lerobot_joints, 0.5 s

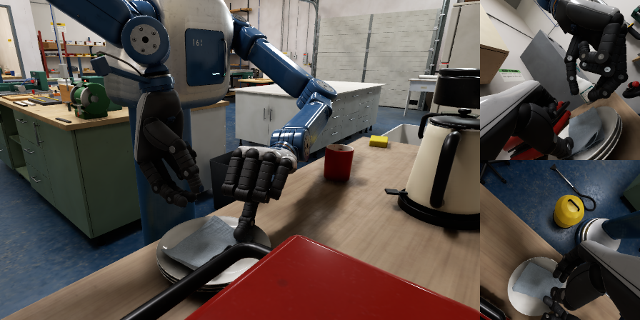R joints -32 117 8 129 -96 47 48, 585 -432 111, 74 9 -67, -67 -4 -74, 20, tips 21 46 176, 34 87 178, 9 88 178, -14 57 94, -30 56 85. L joints 59 4 -86 77 53 1 7, 682 -416 76, 21 -71 -67, -19 64 -74, 15, tips 21 -23 177, 30 -60 90, 8 -57 91, -14 -53 83, -32 -54 78. Torso joints 450. Camera 989 -747 344, -62 71 -32, 75 66 0
{"right_j1.pos": -31.9, "right_j2.pos": 117.1, "right_j3.pos": 8.5, "right_j4.pos": 129.3, "right_j5.pos": -96.0, "right_j6.pos": 46.6, "right_j7.pos": 48.2, "right_grip.pos": 15, "right_thumb_x.pos": 21.1, "right_thumb_y.pos": 45.8, "right_thumb_z.pos": 176.5, "right_index_x.pos": 33.7, "right_index_y.pos": 87.2, "right_index_z.pos": 177.9, "right_middle_x.pos": 9.0, "right_middle_y.pos": 87.6, "right_middle_z.pos": 177.8, "right_ring_x.pos": -13.9, "right_ring_y.pos": 57.1, "right_ring_z.pos": 93.5, "right_little_x.pos": -30.0, "right_little_y.pos": 55.5, "right_little_z.pos": 85.1, "left_j1.pos": 59.4, "left_j2.pos": 3.9, "left_j3.pos": -86.5, "left_j4.pos": 77.2, "left_j5.pos": 52.6, "left_j6.pos": 0.7, "left_j7.pos": 7.0, "left_grip.pos": 11, "left_thumb_x.pos": 20.6, "left_thumb_y.pos": -22.7, "left_thumb_z.pos": 177.3, "left_index_x.pos": 29.7, "left_index_y.pos": -59.9, "left_index_z.pos": 90.1, "left_middle_x.pos": 7.5, "left_middle_y.pos": -57.4, "left_middle_z.pos": 90.9, "left_ring_x.pos": -14.1, "left_ring_y.pos": -53.3, "left_ring_z.pos": 83.1, "left_little_x.pos": -31.8, "left_little_y.pos": -53.7, "left_little_z.pos": 77.7, "t1.pos": 449.7}

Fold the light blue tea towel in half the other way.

{"right_j1.pos": -31.6, "right_j2.pos": 117.0, "right_j3.pos": 8.2, "right_j4.pos": 129.4, "right_j5.pos": -96.0, "right_j6.pos": 46.8, "right_j7.pos": 48.1, "right_grip.pos": 15, "right_thumb_x.pos": 21.1, "right_thumb_y.pos": 45.9, "right_thumb_z.pos": 176.5, "right_index_x.pos": 33.7, "right_index_y.pos": 87.1, "right_index_z.pos": 177.9, "right_middle_x.pos": 8.9, "right_middle_y.pos": 88.0, "right_middle_z.pos": 178.1, "right_ring_x.pos": -13.9, "right_ring_y.pos": 57.1, "right_ring_z.pos": 93.6, "right_little_x.pos": -29.6, "right_little_y.pos": 55.6, "right_little_z.pos": 85.1, "left_j1.pos": 59.1, "left_j2.pos": 4.0, "left_j3.pos": -86.1, "left_j4.pos": 77.5, "left_j5.pos": 52.4, "left_j6.pos": 0.4, "left_j7.pos": 6.9, "left_grip.pos": 12, "left_thumb_x.pos": 20.4, "left_thumb_y.pos": -21.1, "left_thumb_z.pos": 177.2, "left_index_x.pos": 29.5, "left_index_y.pos": -59.1, "left_index_z.pos": 90.9, "left_middle_x.pos": 7.5, "left_middle_y.pos": -57.8, "left_middle_z.pos": 91.2, "left_ring_x.pos": -14.3, "left_ring_y.pos": -53.8, "left_ring_z.pos": 83.7, "left_little_x.pos": -31.3, "left_little_y.pos": -53.8, "left_little_z.pos": 77.7, "t1.pos": 449.7}
